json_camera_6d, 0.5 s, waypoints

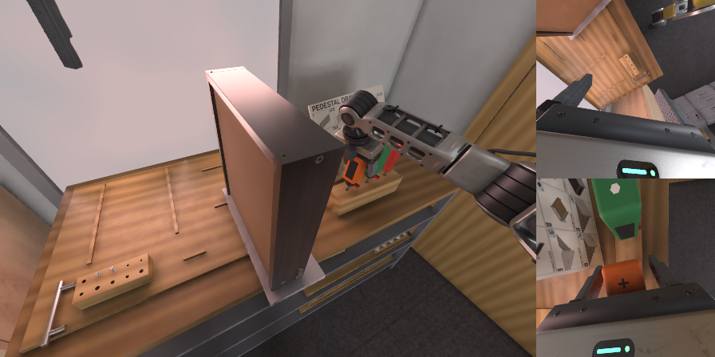R 266 -41 606, 35 52 78, 58 54 -61, 77. L -251 -103 192, -4 74 67, -39 61 -69, 110. Base. Camera 540, 0 -75 -66
{"right": {"position": [0.266, -0.041, 0.606], "rotation": [0.739, -0.665, 0.110, 0.577, 0.539, -0.614], "gripper": 0.077}, "left": {"position": [-0.251, -0.103, 0.192], "rotation": [0.920, 0.289, -0.266, -0.391, 0.611, -0.689], "gripper": 0.110}, "base": [0.000, 0.000, 0.000]}

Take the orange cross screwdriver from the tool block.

{"right": {"position": [0.266, -0.043, 0.604], "rotation": [0.740, -0.664, 0.107, 0.574, 0.541, -0.614], "gripper": 0.032}, "left": {"position": [-0.251, -0.103, 0.192], "rotation": [0.920, 0.289, -0.266, -0.391, 0.611, -0.689], "gripper": 0.110}, "base": [0.000, 0.000, 0.000]}
